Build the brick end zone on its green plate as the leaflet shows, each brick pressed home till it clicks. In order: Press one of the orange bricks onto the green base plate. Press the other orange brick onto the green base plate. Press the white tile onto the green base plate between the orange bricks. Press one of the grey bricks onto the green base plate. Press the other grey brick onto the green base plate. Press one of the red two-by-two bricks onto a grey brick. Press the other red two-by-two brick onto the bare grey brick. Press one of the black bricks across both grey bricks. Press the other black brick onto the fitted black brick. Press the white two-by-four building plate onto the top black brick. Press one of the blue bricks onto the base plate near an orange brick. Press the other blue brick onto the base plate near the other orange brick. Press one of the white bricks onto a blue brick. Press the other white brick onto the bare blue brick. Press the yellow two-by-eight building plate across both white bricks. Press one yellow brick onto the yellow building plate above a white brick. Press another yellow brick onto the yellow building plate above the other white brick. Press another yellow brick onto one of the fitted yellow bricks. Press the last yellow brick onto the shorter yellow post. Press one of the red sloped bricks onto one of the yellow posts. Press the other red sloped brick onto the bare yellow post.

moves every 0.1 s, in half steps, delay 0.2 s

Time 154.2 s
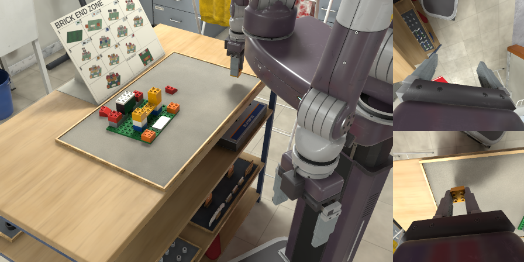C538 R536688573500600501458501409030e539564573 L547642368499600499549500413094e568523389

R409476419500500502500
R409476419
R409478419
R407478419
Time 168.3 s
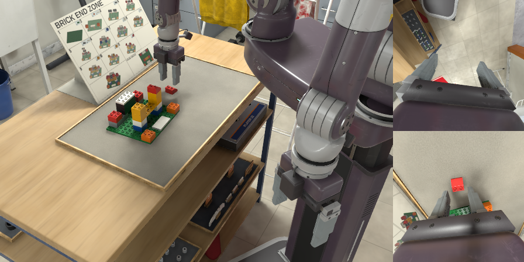C538 R481691561500600499583499445043e493567549 L547642368499600499549500413094e568523389

hold
hold
R502512498
R502524498
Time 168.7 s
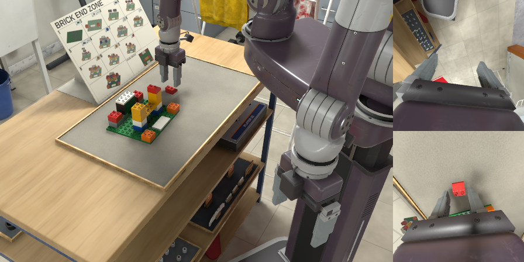C538 R481693562500600499583500444043e494570550 L547642368499600499549500413094e568523389

R502528498500498500500
R502524498502498500497
R502516500
R500508500500500500497
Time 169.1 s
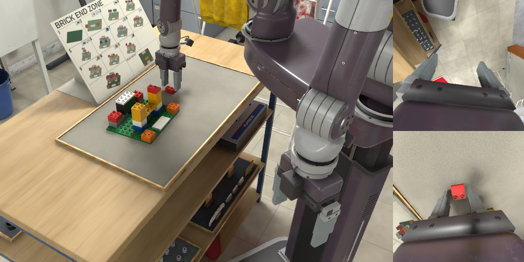C538 R481698562500600500583500445043e493573551 L547642368499600499549500413094e568523389

hold
R502504500500500500497
R502502500
R500502498500500500497
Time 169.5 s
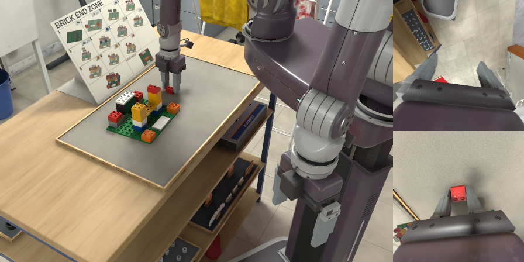C538 R481699562500600500583500445034e493575551 L547642368499600499549500413094e568523389

hold
R502500500500500500497
R502500500
hold
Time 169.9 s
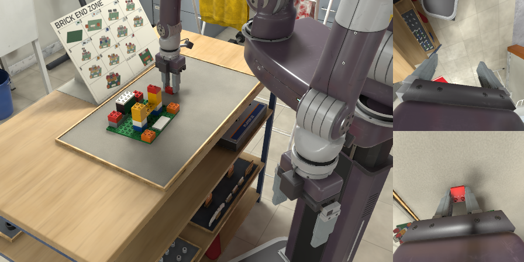C538 R481699562500600500583500445031e493576551 L547642368500600499549500413094e568523389

R500498498500502502490
R497474490500510500490
R491446479500522500490
R483428463500544500500
